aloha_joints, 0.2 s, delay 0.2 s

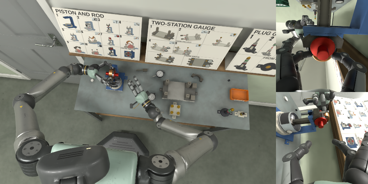R joints 38 51 -99 106 43 6 51, 524 -56 183, 70 71 3, 2 -6 100, 54, tips 0 -37 145, 23 103 129, 0 35 147, -23 103 129. L joints 52 42 -80 71 -15 61 -47, 574 68 206, -1 -100 1, 100 -1 4, 43, tips 0 32 128, 23 -78 145, 0 -29 130, -23 -84 143. Torso joints 849. Base. Camera 165 -145 1307, 27 3 -96, 12 -99 0
[0.909, 0.730, -1.398, 1.236, -0.266, 1.071, -0.822, 0.34, 0.000, 0.032, 0.128, 0.023, -0.078, 0.145, 0.000, -0.029, 0.130, -0.023, -0.084, 0.143, 0.670, 0.883, -1.722, 1.841, 0.748, 0.102, 0.892, 0.43, 0.000, -0.037, 0.145, 0.023, 0.103, 0.129, 0.000, 0.035, 0.147, -0.023, 0.103, 0.129, 0.849, 0.000, 0.000, 0.000]

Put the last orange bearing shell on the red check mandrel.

[0.921, 0.764, -1.380, 1.283, -0.278, 1.060, -0.802, 0.22, 0.000, 0.026, 0.126, 0.023, -0.078, 0.145, 0.000, -0.020, 0.127, -0.023, -0.089, 0.140, 0.670, 0.883, -1.722, 1.842, 0.749, 0.102, 0.891, 0.43, 0.000, -0.037, 0.145, 0.023, 0.103, 0.129, 0.000, 0.035, 0.147, -0.023, 0.102, 0.129, 0.849, 0.000, 0.000, 0.000]
